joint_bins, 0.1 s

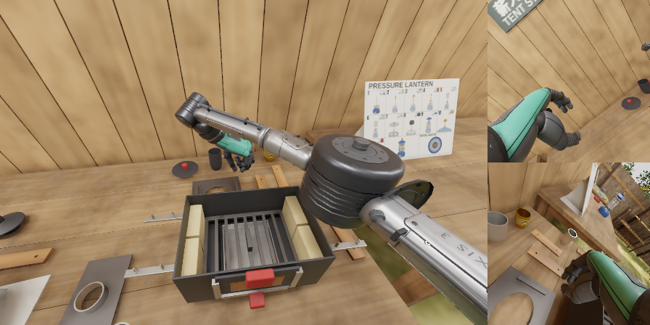R joints 102 -10 -87 41 56 -114 125, 629 -14 173, -1 -1 -100, 14 -99 1, 6, tips 15 36 124, 24 57 126, 7 57 125, -10 41 66, -22 39 60. L joints 109 110 -65 123 88 -52 18, 482 438 409, 46 -1 -89, -89 0 -46, 47, tips 15 -16 124, 24 -77 125, 6 -77 126, -10 -40 66, -22 -39 59. Torso joints 138. Base. Head -3 23. Camera 210 -4 524, 78 -5 -62, -5 -100 1

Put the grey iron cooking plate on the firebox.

136 132 119 138 141 128 135 15 128 128 128 128 128 128 128 128 128 128 128 128 128 128 128 113 137 143 130 138 136 126 124 128 128 128 128 128 128 128 128 128 128 128 128 128 128 128 120 128 128 128 128 128
